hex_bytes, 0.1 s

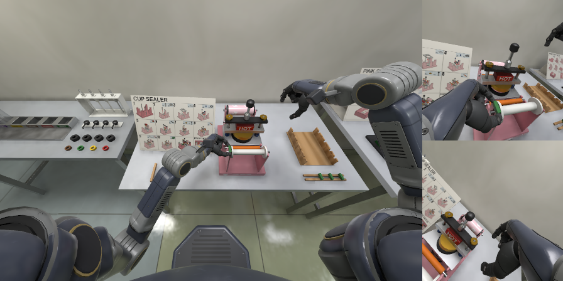R 268 317 394, -7 97 24, -25 -25 93, 38, tips 15 10 124, 15 83 125, 6 44 74, -10 40 66, -21 39 60. L 67 476 326, 78 63 6, 4 5 -100, 16, tips 17 -26 124, 15 -68 126, 7 -45 64, -10 -43 57, -22 -41 52. Base. Head 0 52. Camera 1414, 0 79 61, 100 0 0

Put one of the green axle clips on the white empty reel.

80080080080080080099F8008008008008008008008008008008008008008008008067FF7FC800800800CF580081A8018017E8802800800800800800800800800800800800800800800
